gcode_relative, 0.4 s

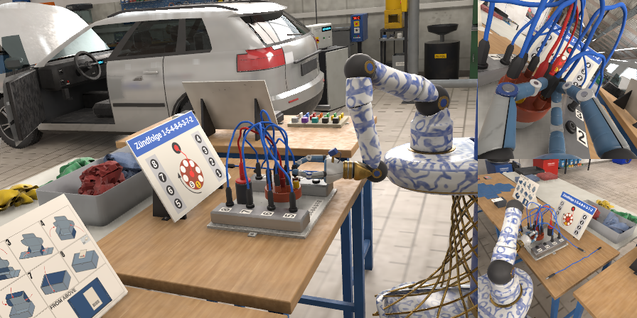R 535 185 950, 99 -8 6, -9 -99 5, 7, tips 0 -25 145, 4 1 146, -5 1 147. Base. Camera 550 1780 1496, 10 -95 -30, -99 -8 -9

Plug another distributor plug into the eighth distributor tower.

G91 G1 X-0.4 Y-0.4 Z-8.4 A0.0 B-0.2 C0.0 S28.1
